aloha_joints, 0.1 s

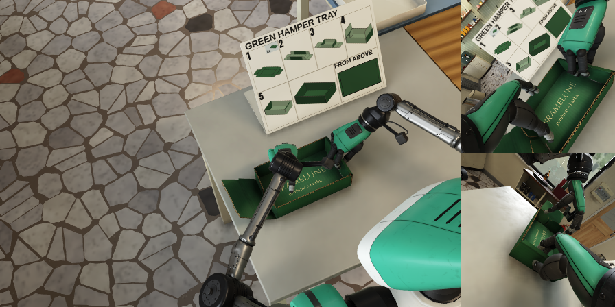R joints 63 33 -53 71 101 -74 -71, 560 -96 42, 0 18 -98, -5 98 18, 3, tips 16 44 122, 25 62 125, 6 62 124, -10 43 57, -22 41 51. L joints 57 30 -50 103 35 -78 32, 566 62 90, 1 1 -100, -94 34 -1, 91, tips 15 6 124, 23 -98 125, 6 -102 125, -10 -40 66, -21 -39 60. Torso joints 202. Base. Camera -138 341 1327, 55 -10 -83, -35 -93 -12
[0.995, 0.531, -0.874, 1.806, 0.616, -1.366, 0.560, 0.95, 0.015, 0.006, 0.124, 0.023, -0.098, 0.125, 0.006, -0.102, 0.125, -0.010, -0.040, 0.066, -0.021, -0.039, 0.060, 1.106, 0.579, -0.930, 1.240, 1.766, -1.289, -1.248, 0.03, 0.016, 0.044, 0.122, 0.025, 0.062, 0.125, 0.006, 0.062, 0.124, -0.010, 0.043, 0.057, -0.022, 0.041, 0.051, 0.202, 0.000, 0.000, 0.000]

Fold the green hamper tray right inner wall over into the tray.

[1.007, 0.572, -0.857, 1.755, 0.830, -1.252, 0.242, 0.89, 0.015, 0.004, 0.124, 0.024, -0.094, 0.126, 0.006, -0.097, 0.125, -0.010, -0.040, 0.065, -0.021, -0.039, 0.060, 1.107, 0.579, -0.930, 1.239, 1.766, -1.290, -1.248, 0.00, 0.021, 0.076, 0.103, 0.021, 0.042, 0.117, 0.005, 0.046, 0.116, -0.010, 0.043, 0.057, -0.022, 0.041, 0.051, 0.202, 0.000, 0.000, 0.000]
